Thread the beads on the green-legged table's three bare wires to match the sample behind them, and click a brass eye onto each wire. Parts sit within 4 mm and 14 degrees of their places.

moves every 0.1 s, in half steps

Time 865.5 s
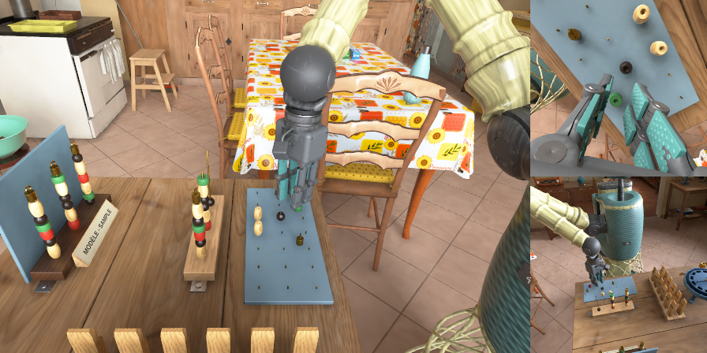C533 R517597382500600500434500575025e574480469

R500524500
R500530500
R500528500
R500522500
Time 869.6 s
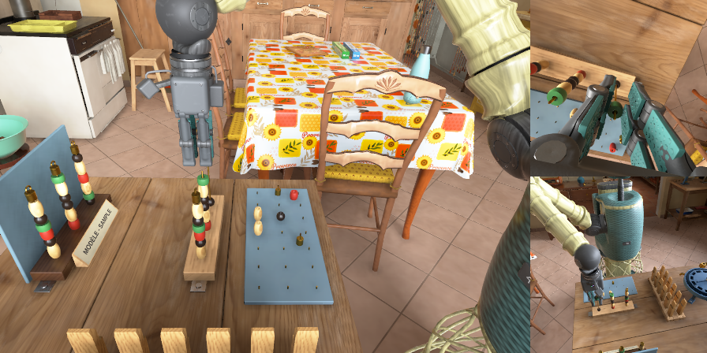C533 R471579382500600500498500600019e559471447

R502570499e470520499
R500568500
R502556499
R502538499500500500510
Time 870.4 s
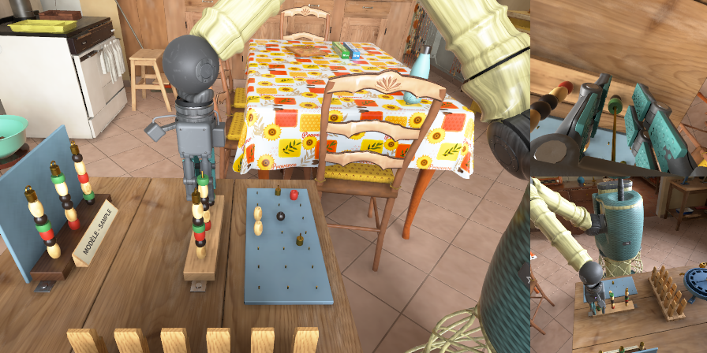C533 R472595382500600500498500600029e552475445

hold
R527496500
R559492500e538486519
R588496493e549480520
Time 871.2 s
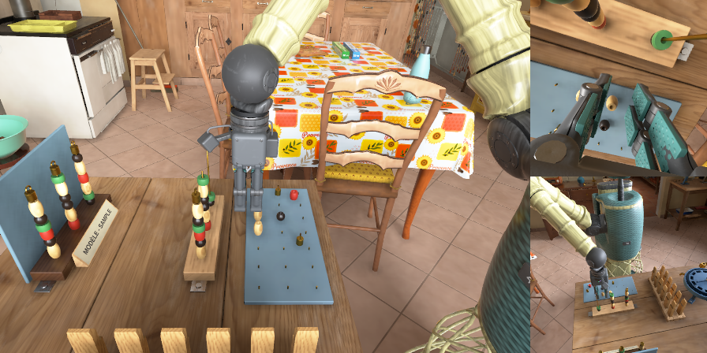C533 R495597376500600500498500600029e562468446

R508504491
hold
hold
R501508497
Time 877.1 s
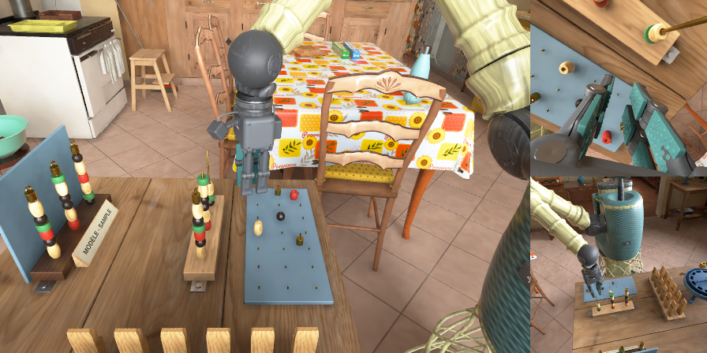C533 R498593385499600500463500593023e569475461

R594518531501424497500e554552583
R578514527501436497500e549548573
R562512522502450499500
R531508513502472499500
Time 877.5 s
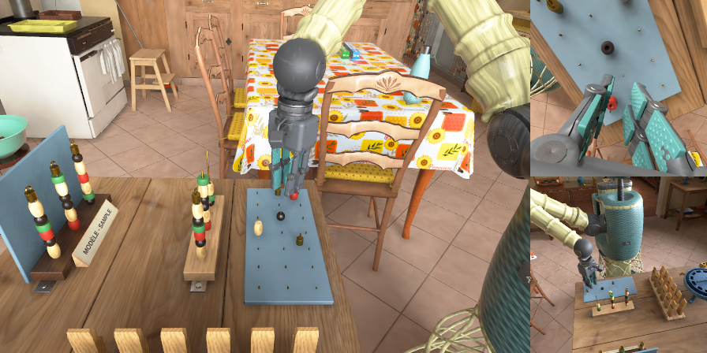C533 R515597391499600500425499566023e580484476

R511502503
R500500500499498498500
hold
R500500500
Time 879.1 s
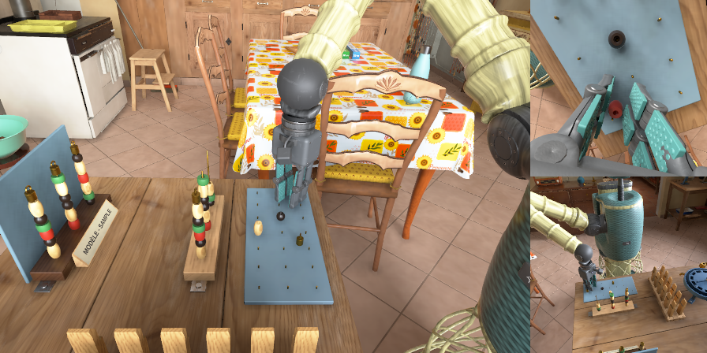C533 R517604391500600500423500564018e577487477

hold
R500498500500500500494
hold
hold
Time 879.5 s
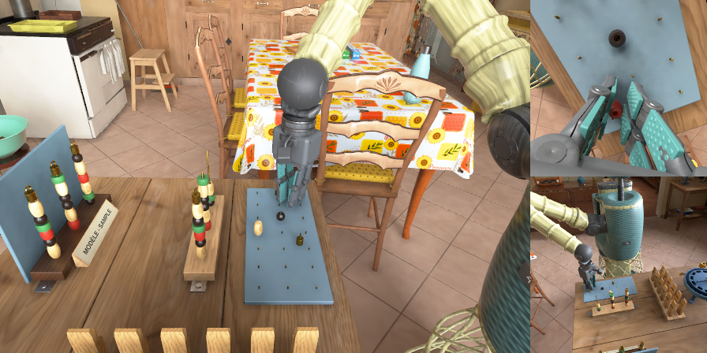C533 R517604392500600500423500564016e577487477

R499500498
hold
hold
hold
R500476500
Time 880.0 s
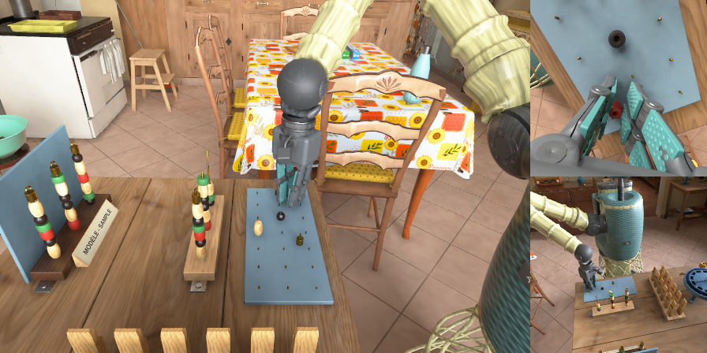C533 R517604391500600500423500564016e577487477

R497450499500502500500
R484430495502514499500e525478492
R465422490502526499500e514468479
R444424489500536500500e501460464
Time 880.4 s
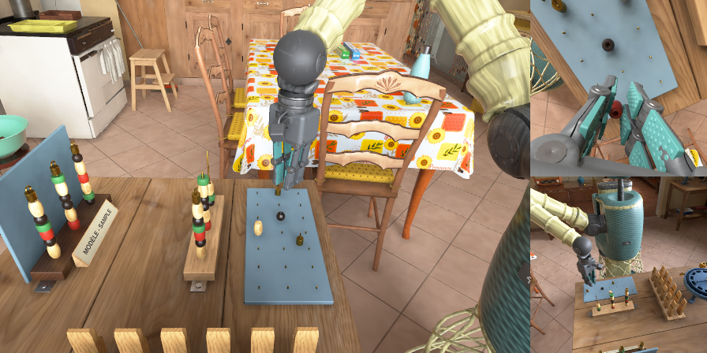C533 R513591391500600500429500571016e582482475

R432430486500542500500e487456454
R426440484500544500500e475458447
R420446481500544500500e471460444
R420450481500542500500e468464441
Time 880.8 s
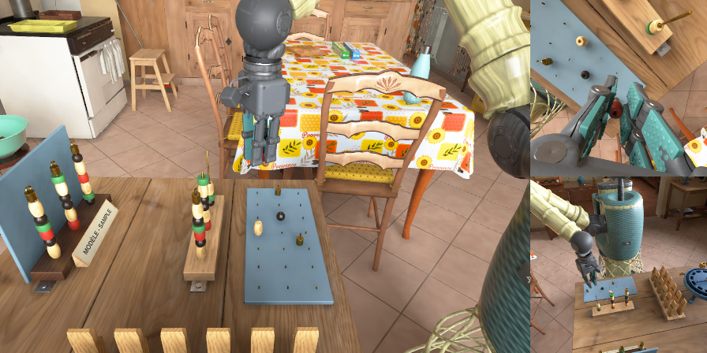C533 R497577388501600500455500589016e577473464

R419452482501542502500e466468440
R416456481501544502500e463470438
R418462480501542502500e461474439
R430472485501534502500
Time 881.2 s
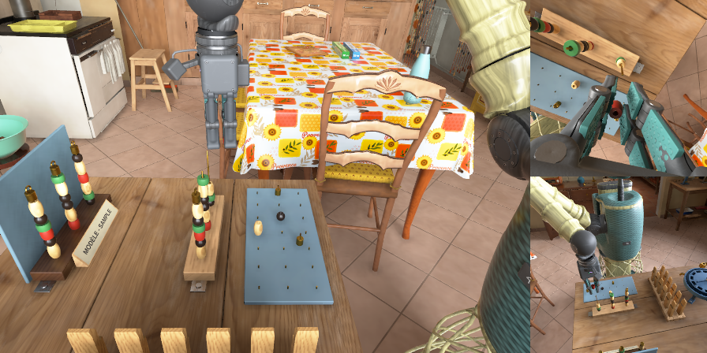C533 R480568384501600500486500599016e569467450

R448482489501526502500
R473490494499514503500
hold
R500500500
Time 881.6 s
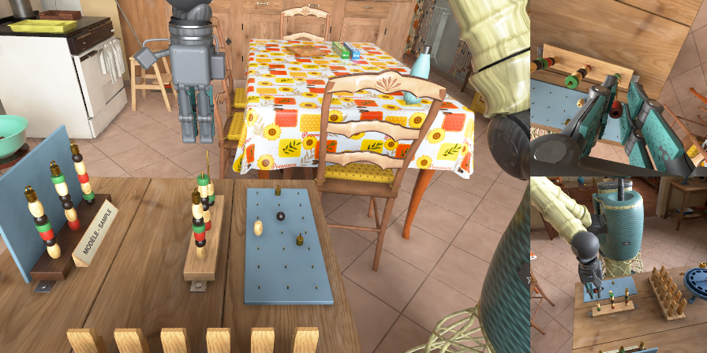C533 R472565382500600500497500600016e566465445

R500500500500500500500
R500502500
R502514499
R503526501
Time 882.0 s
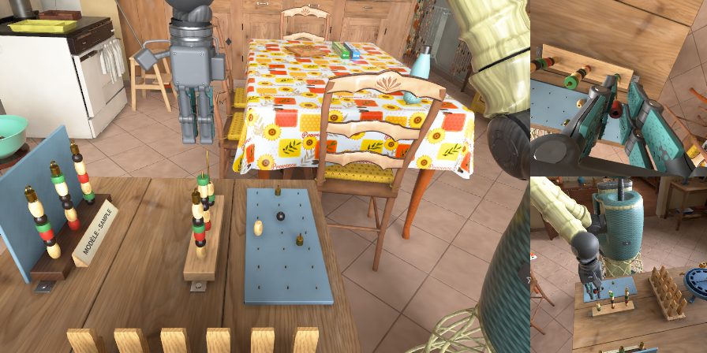C533 R472566382500600500498500600016e565465445

R500528500
R499524498
R501530497e486510502
R502540499e482514504
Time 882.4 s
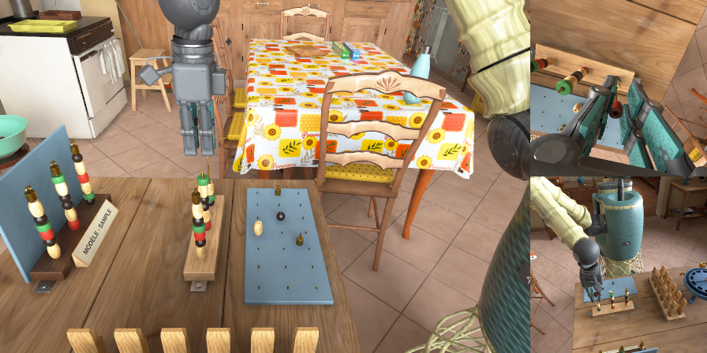C533 R473573382500600500498500600016e563467445

R500556500e477516501
R500564500e472516497
R500556500e475512495
R500538500500500500512e484510497
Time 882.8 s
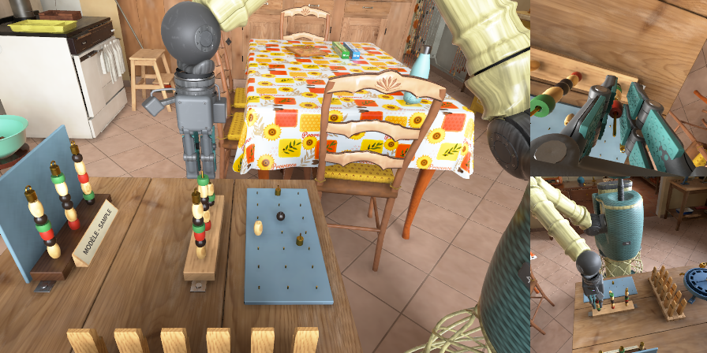C533 R472585382500600500497500600016e557470444

R502518499
hold
hold
hold
hold
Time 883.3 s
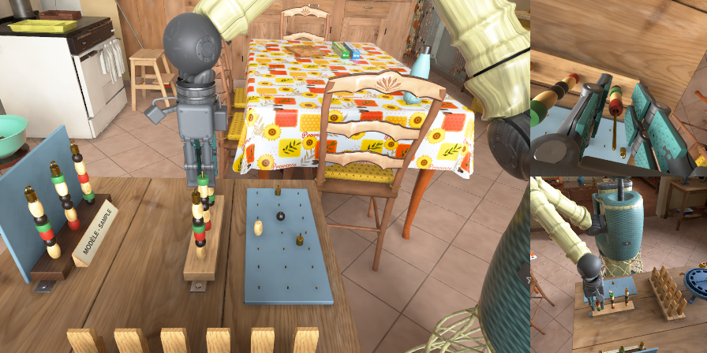C533 R473588382500600500498500600028e557470444

R519498500
R542496499
R567494499e544482519
R583496496e551482521
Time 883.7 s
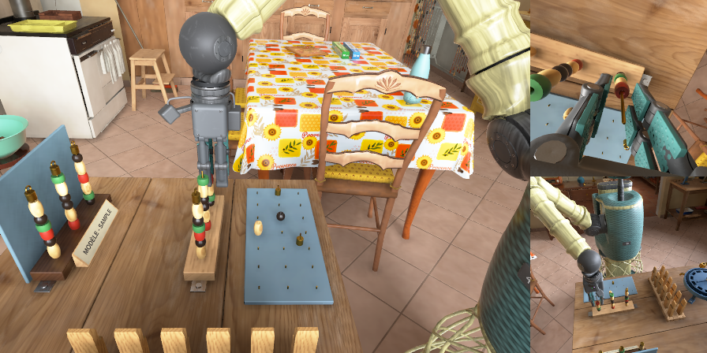C533 R481587382500600500498500600028e562468446

R585508483e540480508
R576520463e518480486
R551534442e485482461
R523540429e458488442
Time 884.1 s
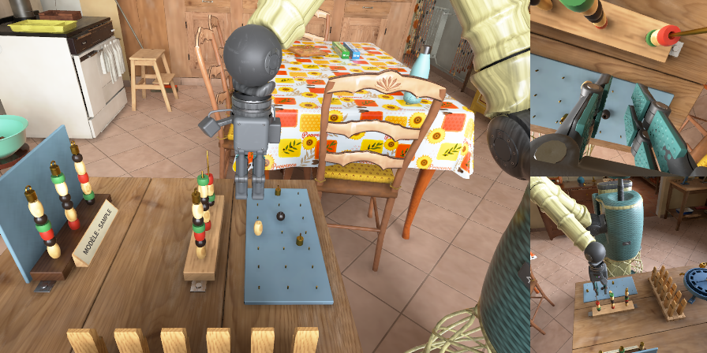C533 R496591375499600500498500600028e566464443

R503538438e453496446
R495528453
R496514476
hold
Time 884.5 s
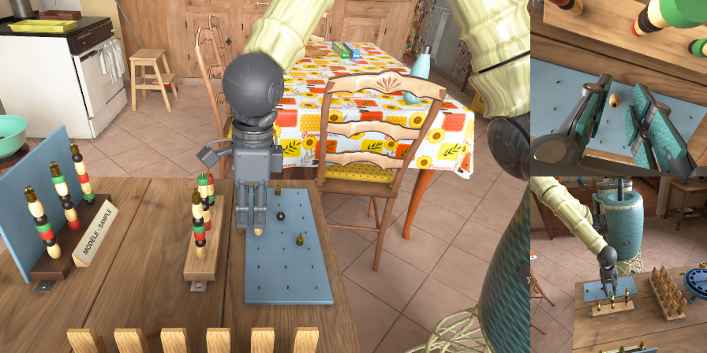C533 R496597365500600501498499600028e558463434

hold
hold
R498508501
R498518501
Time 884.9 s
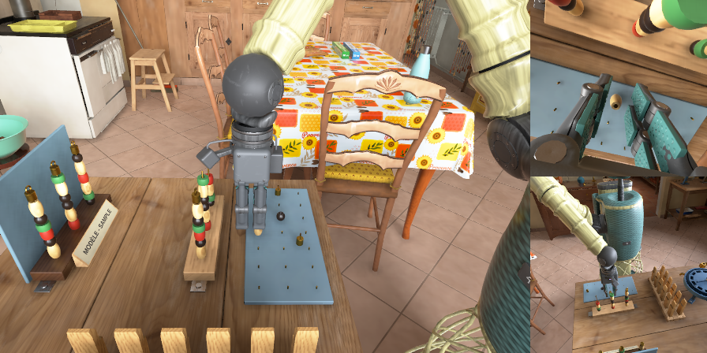C533 R496598365500600500498500600028e558463434

R500526500
R500524500
R500516500
R502510499
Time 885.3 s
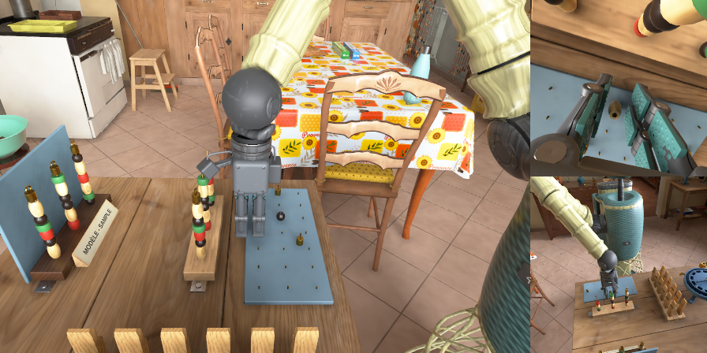C533 R496602365500600500498500600028e555464432

hold
hold
hold
R499500498500500500484
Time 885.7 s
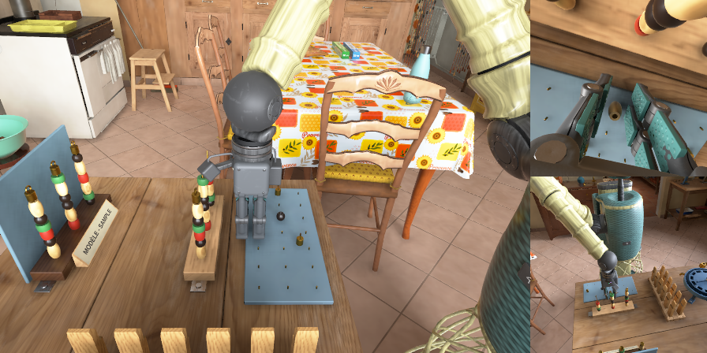C533 R496603365500600500498500600028e555464431

hold
hold
R500500500500500500494
hold
R500500500500500500494
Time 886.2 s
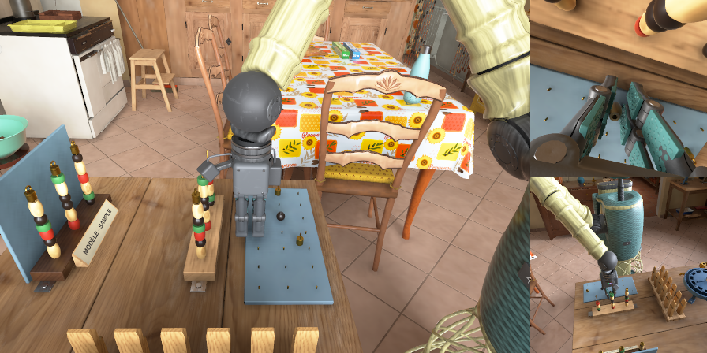C533 R496603365500600500498500600016e554464431

hold
hold
R500476500e513498515
R498452501e528492522
R492426507e541488529
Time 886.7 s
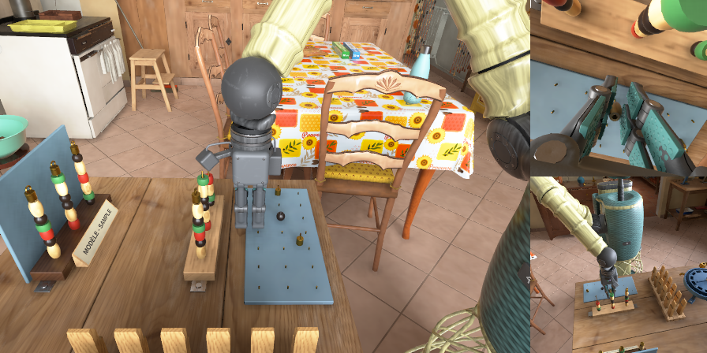C533 R495597366500600500498500600016e557464434

R483412512e544490532
R472408517e540494533
R466412524e532496528
R455416529e524500524
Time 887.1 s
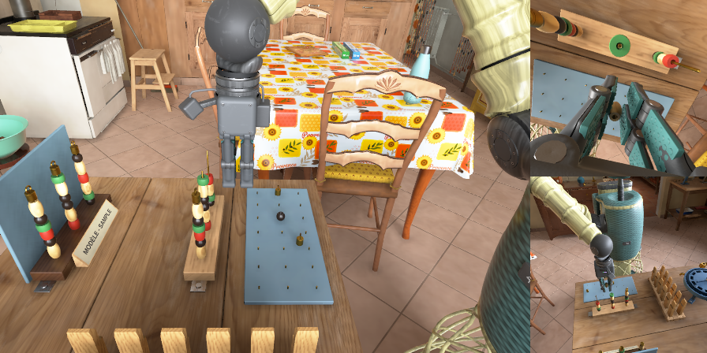C533 R489577370500600500498500600016e566462441

R450424533e514504518
R440436541e503508516
R434452544e491512511
R438474541e483514507
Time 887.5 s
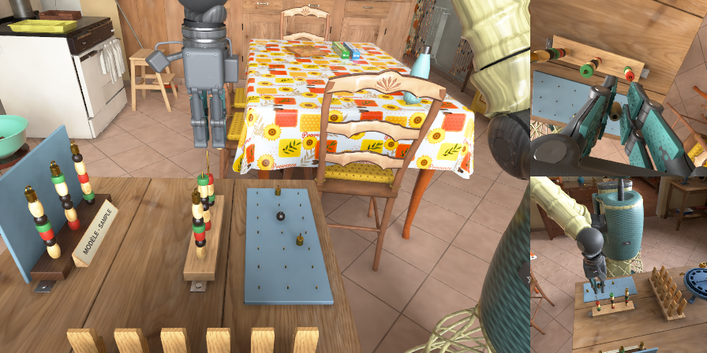C533 R476565379501600499498501600016e567464445

R452492532e482512504
R474500517e490508501
hold
hold
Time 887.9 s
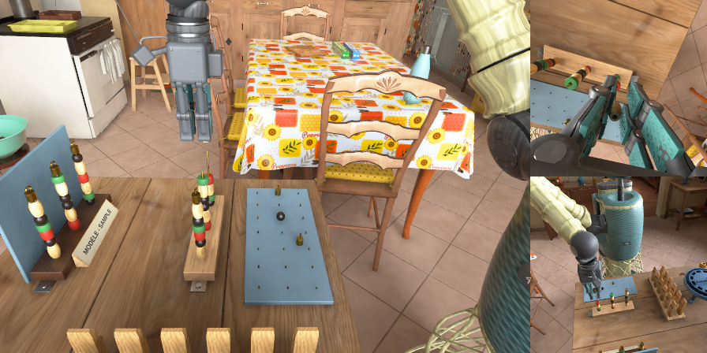C533 R471564382500600500498500600016e565466446

hold
R502514499
R502526499
R502528499
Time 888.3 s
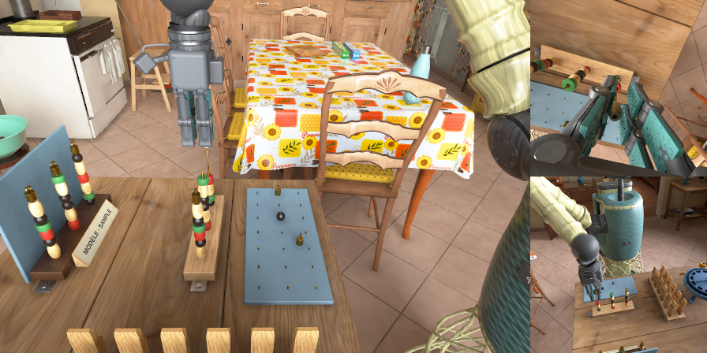C533 R472568382500600500497500600016e564466445

R500526500
R500538500
R500552500e477514501
R499556498e475516502
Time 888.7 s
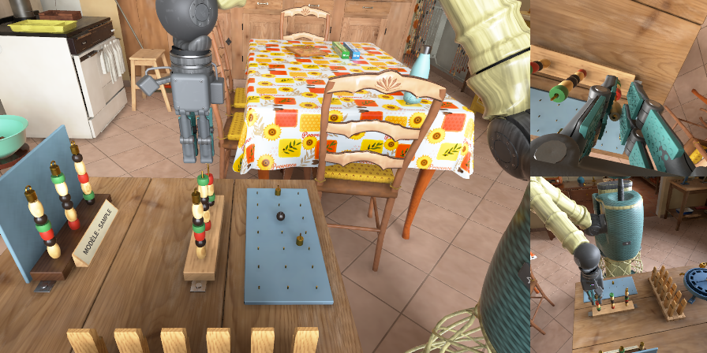C533 R472577382500600500498500600016e561468445

R499546498500500500512e481512500
R502526499
hold
hold
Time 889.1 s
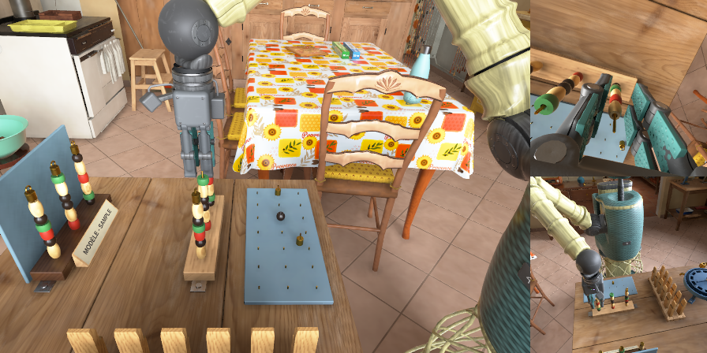C533 R472582382500600500498500600028e558470445

hold
hold
R521498500
R544496500
R569496499e544486519
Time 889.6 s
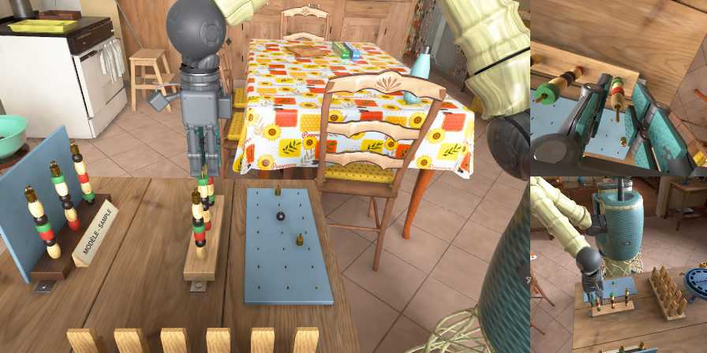C533 R476582382500600500497500600028e561468446

R583504496e549484522
R587524491e540486514
R583540484e524488503
R577552477e510490493
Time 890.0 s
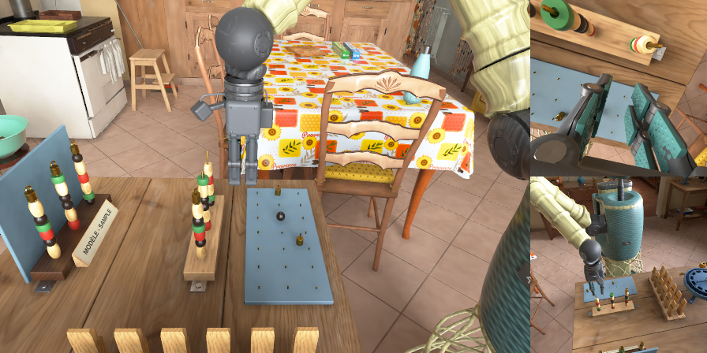C533 R494586380500600500497500600028e570465449

R570554477e500490485
R556546480e495492485
R539534485e494494487
R520520491
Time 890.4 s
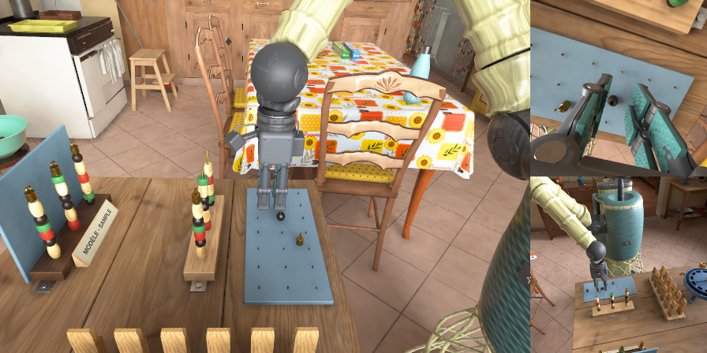C533 R506596376500600500498500600028e569463445

hold
hold
R500498500
R500500500
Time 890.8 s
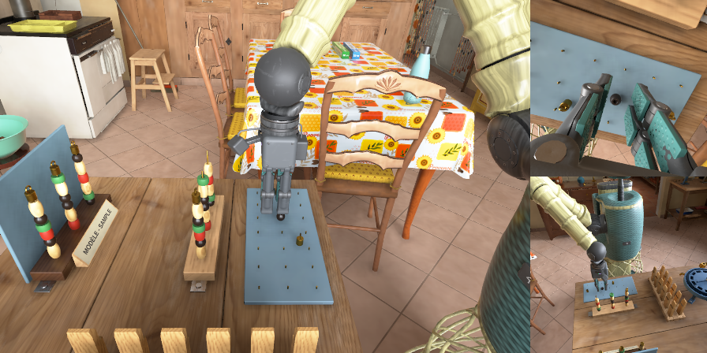C533 R507597376500600500498500600028e569463445

R500512500
R499524498
R499530498
R499526498
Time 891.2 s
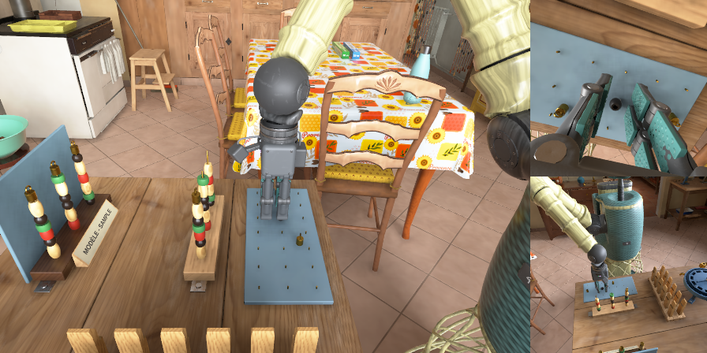C533 R507601376500600500498500600028e566464443

R500520500
R500512500e490506501
R500506500
hold
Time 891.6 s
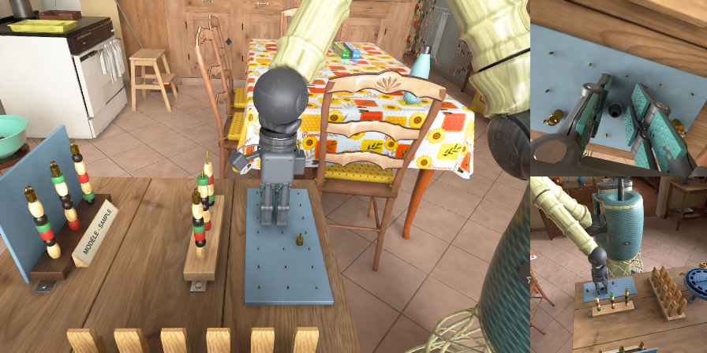C533 R507605376500600500497500600028e563465442

hold
R499498498500500500484
hold
hold
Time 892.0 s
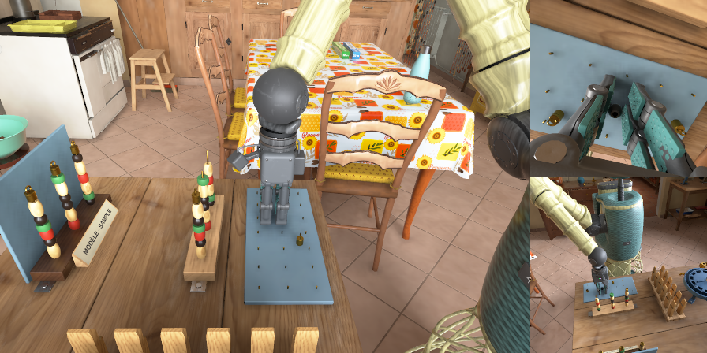C533 R507604376500600500497500600015e563465442

R502500499
hold
R502500499500500500495
R499500498500500500504
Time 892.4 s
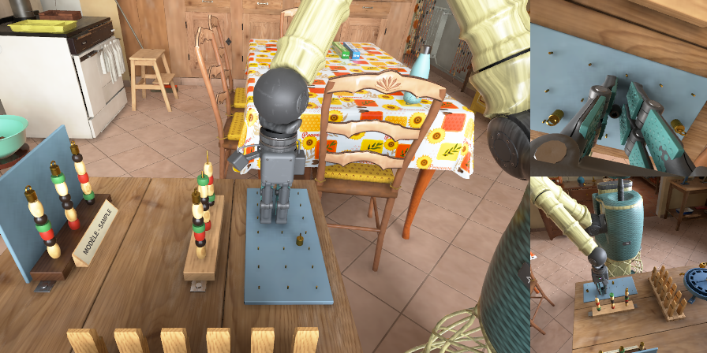C533 R507605376500600500497500600015e563465442

hold
hold
R500474500
R498448501
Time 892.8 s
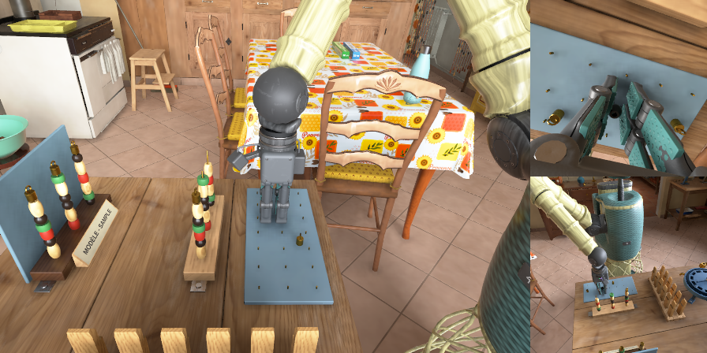C533 R507603376500600500498500600015e565464443

R484422503e542492526
R468410504e538498528
R452410507e528500521
R442414508e516500512
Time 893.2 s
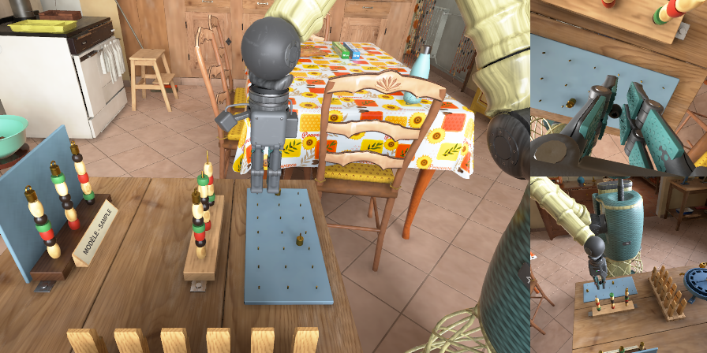C533 R500585377500600500497500600015e573463448

R432418511e501500504
R426426511e491502497
R416440514e476506491
R412454514e466508486
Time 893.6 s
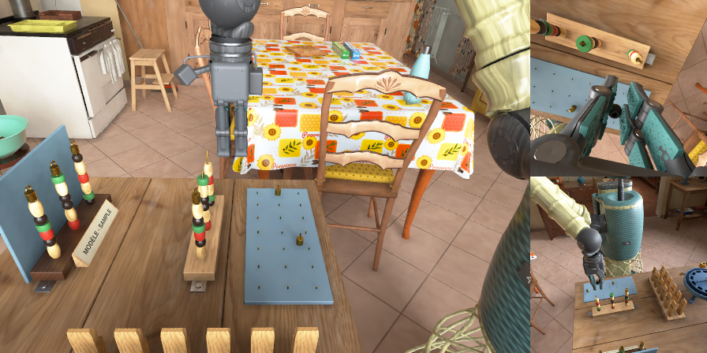C533 R485569380501600500497500600015e571464448

R420474511e462510485
R438492510
R464500505
hold
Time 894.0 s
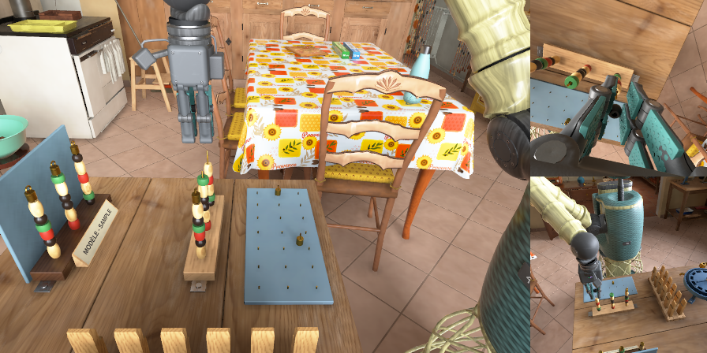C533 R472566382501600500497500600015e564466445

hold
hold
R500514500
R500528500
